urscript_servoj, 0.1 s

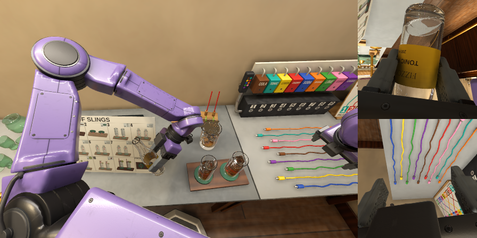R joints 148 67 36 122 -72 -101 -51, 488 -377 1115, 33 -38 -86, 76 65 0, 94. L joints 123 27 49 120 95 119 -25, 273 184 1054, -60 45 -66, -73 -65 22, 52. Torso joints 827. Base. Head 20 51. Camera 121 26 1537, 59 21 -78, 34 -94 0
servoj([2.5812, 1.1614, 0.6208, 2.1243, -1.2513, -1.7563, -0.8967]) # right
rq_move(0) # right
servoj([2.1482, 0.4749, 0.8533, 2.0922, 1.6640, 2.0715, -0.4325]) # left
rq_move(113) # left
set_torso([0.827])
set_base([0.000, 0.000, 0.0000])
set_head([0.3478, 0.8886])

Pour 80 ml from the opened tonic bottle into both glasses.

servoj([2.5805, 1.1620, 0.6208, 2.1233, -1.2525, -1.7556, -0.8981]) # right
servoj([2.1188, 0.4132, 0.7732, 2.2251, 1.5282, 2.0035, -0.3826]) # left
rq_move(138) # left
set_base([0.000, 0.000, 0.0003])
set_head([0.3463, 0.8886])
